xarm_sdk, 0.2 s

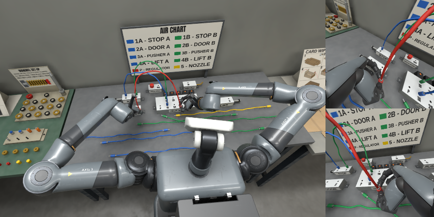R 455 -2 112, 3 68 -73, 96 -21 -16, 0, tips 14 34 107, 25 56 110, 6 46 63, -14 43 56. L 450 224 114, 33 -62 -71, -61 -72 34, 0, tips 16 -34 108, 25 -57 110, 6 -45 63, -14 -43 56. Base. Camera -157 119 854, 64 -2 -77, -7 -100 -3
right.set_servo_cartesian([454.6, -2.2, 111.7, -167.6, -41.5, 69.4])
right.set_gripper_position(1)
right.move_thumb(13.9, 34.1, 107.2)
right.move_index(24.7, 55.9, 110.1)
right.move_middle(5.6, 45.5, 63.1)
right.move_ring(-13.6, 42.7, 56.1)
left.set_servo_cartesian([450.5, 224.3, 113.8, 154.5, -38.3, -24.1])
left.set_gripper_position(3)
left.move_thumb(15.5, -33.7, 108.1)
left.move_index(24.8, -56.5, 109.9)
left.move_middle(5.6, -44.5, 62.5)
left.move_ring(-13.5, -42.7, 56.3)
base.move(0.0, 0.0, 0.0)

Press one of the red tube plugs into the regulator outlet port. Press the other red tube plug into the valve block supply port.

right.set_servo_cartesian([454.0, -0.2, 112.2, -167.7, -41.4, 69.5])
right.set_gripper_position(0)
right.move_thumb(16.9, 45.2, 102.2)
right.move_index(23.7, 44.9, 103.1)
right.move_middle(5.6, 45.5, 63.2)
right.move_ring(-13.6, 42.6, 56.0)
left.set_servo_cartesian([449.6, 226.4, 113.7, 154.5, -38.4, -24.1])
left.move_thumb(18.9, -46.1, 102.0)
left.move_index(23.8, -44.6, 102.0)
left.move_middle(5.6, -44.5, 62.6)
left.move_ring(-13.7, -42.7, 56.4)
base.move(0.4, 0.0, 0.1)
